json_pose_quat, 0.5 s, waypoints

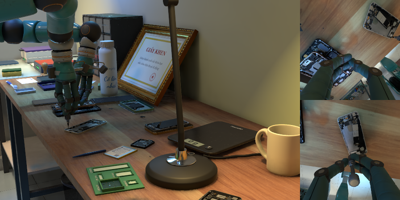R 472 -76 66, 1 0 -100, 23 -97 0, 4, tips 0 -11 144, 12 10 146, -12 11 146. L 552 70 52, -28 -13 -95, -70 -65 30, 0, tips 0 5 145, 12 -3 147, -12 -5 146. Base. Camera 172 -1256 391, 43 87 -25, 90 -45 -2
{"right": {"position": [0.472, -0.076, 0.066], "rotation": [0.002, 0.993, 0.117, 0.003], "gripper": 0.004, "thumb": [0.000, -0.011, 0.144], "index": [0.012, 0.010, 0.146], "middle": [-0.012, 0.011, 0.146]}, "left": {"position": [0.552, 0.070, 0.052], "rotation": [0.117, 0.903, -0.401, -0.105], "gripper": 0.000, "thumb": [0.000, 0.005, 0.145], "index": [0.012, -0.003, 0.147], "middle": [-0.012, -0.005, 0.146]}, "base": [0.000, 0.000, 0.000]}

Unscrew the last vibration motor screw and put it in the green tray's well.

{"right": {"gripper": 0.000, "thumb": [0.000, 0.009, 0.133], "index": [0.012, -0.005, 0.139], "middle": [-0.012, -0.007, 0.138]}, "left": {"thumb": [0.000, 0.003, 0.144], "index": [0.012, -0.001, 0.146], "middle": [-0.012, -0.004, 0.145]}}
